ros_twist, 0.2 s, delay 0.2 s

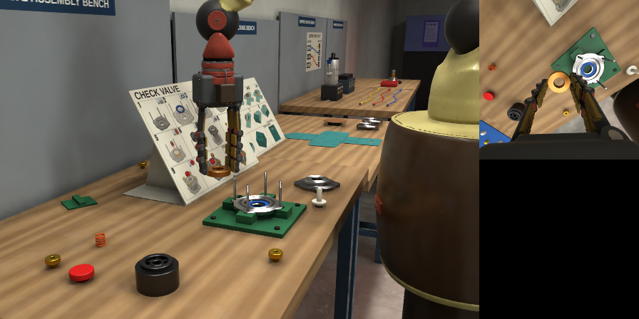R 542 62 139, 1 0 -100, -85 -53 -1, 50. Base. Camera 423 967 390, 8 -96 -26, -100 -8 0

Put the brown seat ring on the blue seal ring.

twist: {linear: {x: -0.125, y: -0.095, z: -0.077}, angular: {x: 0.00, y: 0.03, z: -0.21}}
gripper: {position: 0.042}
cmd_vel: {linear: {x: 0.000, y: 0.000}, angular: {z: 0.00}}
